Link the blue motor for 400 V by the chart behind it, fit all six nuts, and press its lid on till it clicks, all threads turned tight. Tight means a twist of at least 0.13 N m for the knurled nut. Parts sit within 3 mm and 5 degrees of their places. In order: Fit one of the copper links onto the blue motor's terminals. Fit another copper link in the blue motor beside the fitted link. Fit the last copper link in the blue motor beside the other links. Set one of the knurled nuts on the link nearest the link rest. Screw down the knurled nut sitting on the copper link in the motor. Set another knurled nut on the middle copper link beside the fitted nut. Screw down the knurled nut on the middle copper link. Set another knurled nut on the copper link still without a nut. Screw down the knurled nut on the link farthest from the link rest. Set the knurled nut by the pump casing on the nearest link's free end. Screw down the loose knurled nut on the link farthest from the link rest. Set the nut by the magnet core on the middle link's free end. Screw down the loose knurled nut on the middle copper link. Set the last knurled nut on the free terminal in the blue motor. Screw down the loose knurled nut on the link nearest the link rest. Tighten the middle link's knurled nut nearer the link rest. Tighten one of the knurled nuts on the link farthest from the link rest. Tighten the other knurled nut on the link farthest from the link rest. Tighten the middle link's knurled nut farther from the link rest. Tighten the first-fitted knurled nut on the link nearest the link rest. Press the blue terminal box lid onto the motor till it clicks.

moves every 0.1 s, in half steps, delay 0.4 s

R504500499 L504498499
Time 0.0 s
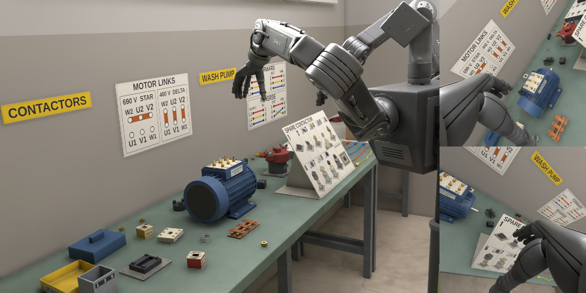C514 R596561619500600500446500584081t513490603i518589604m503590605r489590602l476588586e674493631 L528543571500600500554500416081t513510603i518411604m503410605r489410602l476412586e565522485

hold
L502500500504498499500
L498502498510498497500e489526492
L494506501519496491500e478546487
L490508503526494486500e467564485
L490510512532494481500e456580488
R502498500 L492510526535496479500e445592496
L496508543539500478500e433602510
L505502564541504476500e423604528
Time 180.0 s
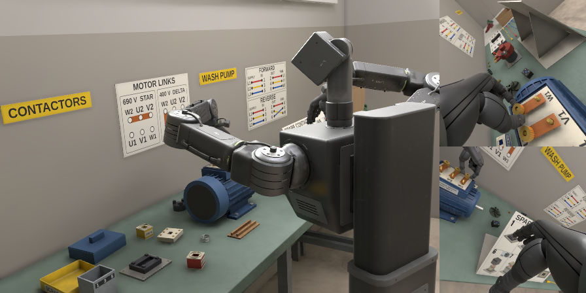C514 R588577621500600500446500584081t513490603i518589604m503590605r489590602l476588586e674552595 L504602635499600498470498405011t513477604i512445606m505463553r492466548l482466543e476555542

L498496498502356502500m500500506r500500503
L498496498502356502500e606502571
L501500496500364502500m500500504r499500502l500500501e626502570
L503498495500400502500
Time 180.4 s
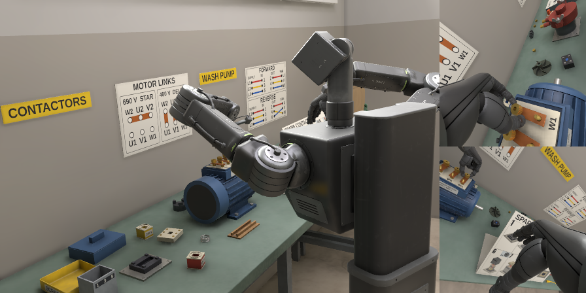C514 R588577621500600500446500584081t513490603i518589604m503590605r489590602l476588586e674552595 L505602635501600499546498411012t513478604i512443605m505463556r492465551l482467546e486543545

L505496495500444502500m500500502l500500501e569500530
Lr500500502l500500502
hold
hold
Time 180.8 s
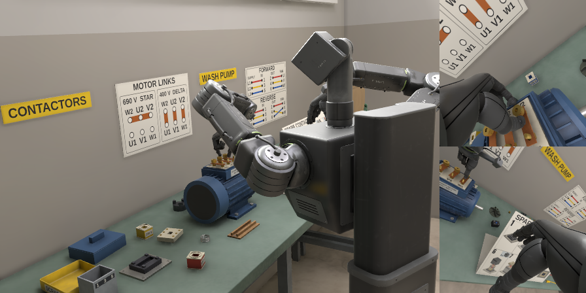C514 R588577622500600500446500584081t513490603i518589604m503590605r489590602l476588586e674552595 L505602635501600500596500471013t512478604i512443605m505464561r491466554l482467548e503543555

hold
Lt500496500i500503500
hold
Lt500496500i500504500
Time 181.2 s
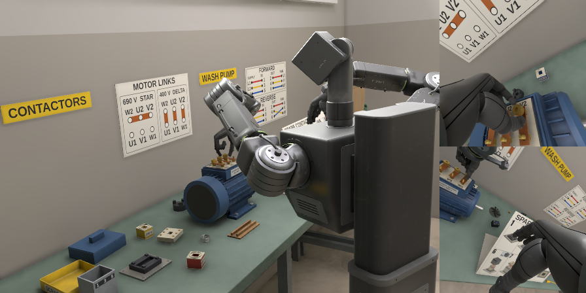C514 R588577621500600500446500584081t513490603i518589604m503590605r489590602l476588586e674552595 L505602635500600500597500476013t512478604i512443605m506464562r492466555l482467550e507542556

L499500496500508500500t500496500i500504500
L497500496500546500500e446504480
L498500498500590500500t500499500i500501500
L498498498500622500500t500495498i501506498m500500499r500500499l500500499
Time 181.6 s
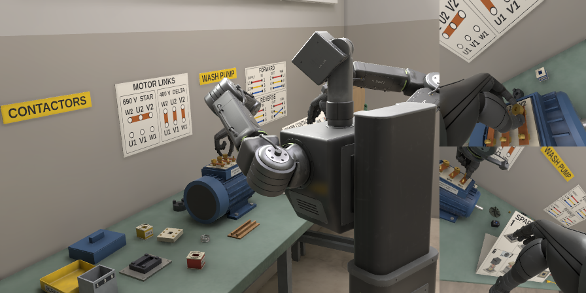C514 R588577622500600500446500584081t513490603i518589604m503590605r489590602l476588586e674552595 L505602635500600500597500476008t513475604i513446605m506464562r492466556l482467550e507542556

L499496496502636500500t501490497i502510497m500500497r500500497l501500498
L499496496502640500500t501488496i502511496
L499496496502642498500m500500497l501500498e403546448
L500496498502642498500i502511497m500500497r500500498l501500498
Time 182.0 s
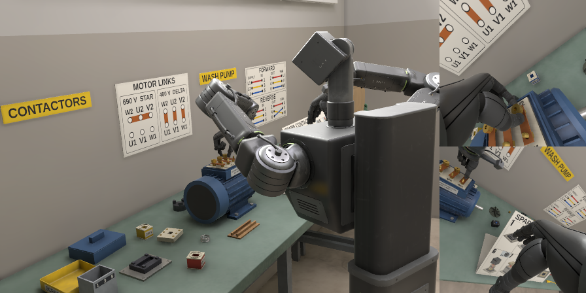C514 R588577622500600500446500584081t513490603i518589604m503590605r489590602l476588586e674552595 L505603635500600499581499441007t513474604i513447605m506464562r492466555l482467550e496542551

L500496498504642497500t500490497r500500498
L498496498504642497500m500500497r500500498l500500498
L498496498504642497500
L498496498504642497500i501511496m500500497r500500498l500500498e533578556
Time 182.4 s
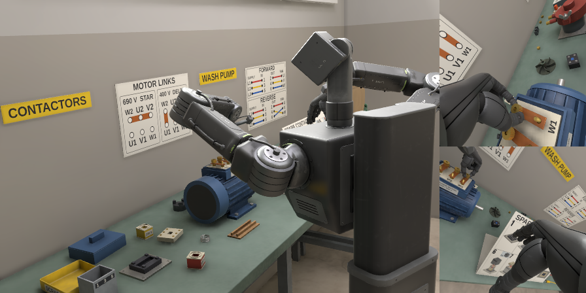C514 R588577622500600500446500584081t513490603i518589604m503590605r489590602l476588586e674552595 L505603635500600498515498401005t514472604i513447605m506464559r492466552l483467547e480548543

L500498498504636497500
L502496498504600497500
L501498496504558497500m500499498r500499498l500499499
hold
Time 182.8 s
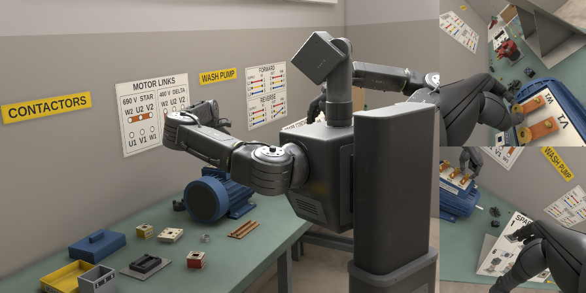C514 R588577621500600500446500584081t513490603i518589604m503590605r489590602l476588586e674552595 L504602635499600498440498420005t514473604i514448605m506464555r492466550l482467545e476563546

hold
Lt498491497i501508497r500499499l500499499
hold
Lt499495499i501504499
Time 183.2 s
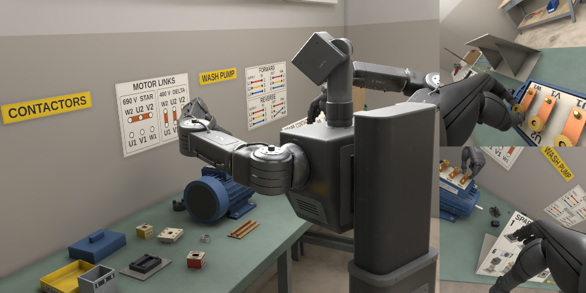C514 R588577622500600500446500584081t513490603i518589604m503590605r489590602l476588586e674552595 L505602635501600500412501453005t515473604i513448605m506463553r492465548l482467544e484568553

Lt501500500i500501500r500501500l500501501
L500496498500476502500t500501500i500499500
L500498498500434502500t500502500i500499500e448478451
L499498496500394500500t500502500i500498500
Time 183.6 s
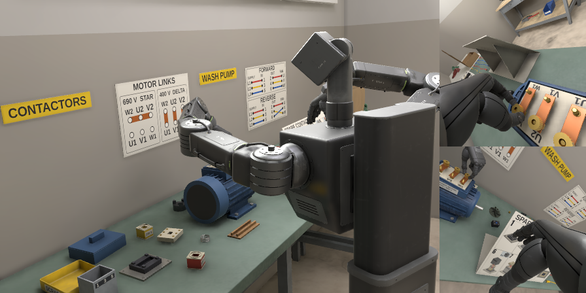C514 R588577621500600500446500584081t513490603i518589604m503590605r489590602l476588586e674552595 L505602635500600500411500454006t514473604i513447605m506463553r492465547l482466543e485568553

L501498492502370498500i500498500e450424433
L503498491502362498500
L503498493504360497500t499502500i500499500m500501504r500501502l500500501
L501498496504358497500i500499500m500502506r500501505l500499503
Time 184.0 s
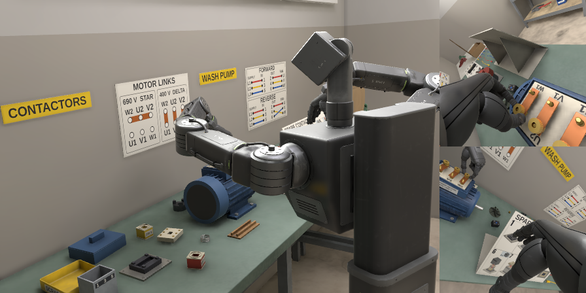C514 R588577622500600500446500584081t513490603i518589604m503590605r489590602l476588586e674552595 L504602636498600499428498431009t514476605i513446605m506463553r492466548l482467544e479565548

L500498498504358497500i500499500m500501507r500500504l501500504e570422522
L498498498502356500500t499501500i500499500r500500503l501500502e577456541
L498496498502356502500m500499503r500500502l500500501
L498496498502356502500l500500501
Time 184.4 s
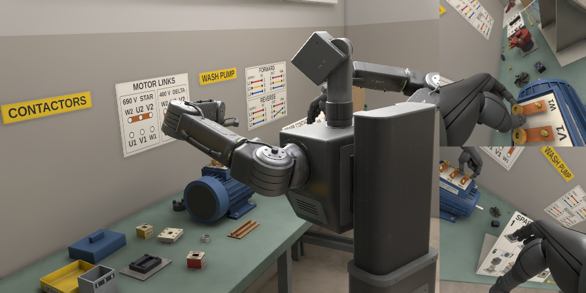C514 R588577621500600500446500584081t513490603i518589604m503590605r489590602l476588586e674552595 L505602635499600499498499400011t514477604i513444605m506464556r492466550l482467545e479548542

L500498498500356502500m499500502r500500502e616510574
L501498496500380502500l500500501e617506564
L505498495500422502500r500500502l500500501
Ll500500501
